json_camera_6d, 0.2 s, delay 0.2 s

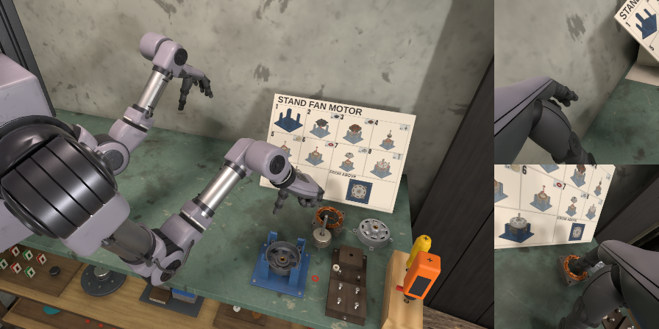R 131 108 956, -2 77 64, 93 -22 30, 96, tips 15 -11 123, 25 101 126, 5 105 125, -11 40 66, -27 37 59. L -166 -206 1134, -2 77 64, -66 47 -58, 96, tips 15 12 123, 26 -105 124, 5 -106 125, -16 -106 122, -40 -102 103. Base. Camera 810, 2 -77 -64
{"right": {"position": [0.131, 0.108, 0.956], "rotation": [-0.369, -0.600, 0.710, 0.929, -0.218, 0.298], "gripper": 0.096, "thumb": [0.015, -0.011, 0.123], "index": [0.025, 0.101, 0.126], "middle": [0.005, 0.105, 0.125], "ring": [-0.011, 0.040, 0.066], "little": [-0.027, 0.037, 0.059]}, "left": {"position": [-0.166, -0.206, 1.134], "rotation": [0.749, 0.437, -0.498, -0.662, 0.473, -0.581], "gripper": 0.096, "thumb": [0.015, 0.012, 0.123], "index": [0.026, -0.105, 0.124], "middle": [0.005, -0.106, 0.125], "ring": [-0.016, -0.106, 0.122], "little": [-0.040, -0.102, 0.103]}, "base": [0.000, 0.000, 0.000]}

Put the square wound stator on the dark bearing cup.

{"right": {"position": [0.172, 0.099, 0.969], "rotation": [-0.080, -0.643, 0.762, 0.997, -0.033, 0.076], "gripper": 0.096, "thumb": [0.015, -0.011, 0.123], "index": [0.026, 0.105, 0.125], "middle": [0.005, 0.105, 0.125], "ring": [-0.011, 0.040, 0.066], "little": [-0.027, 0.037, 0.059]}, "left": {"position": [-0.166, -0.206, 1.134], "rotation": [0.749, 0.436, -0.499, -0.662, 0.472, -0.582], "gripper": 0.096, "thumb": [0.015, 0.012, 0.123], "index": [0.026, -0.105, 0.124], "middle": [0.005, -0.106, 0.125], "ring": [-0.016, -0.106, 0.122], "little": [-0.040, -0.102, 0.103]}, "base": [0.000, 0.000, 0.000]}
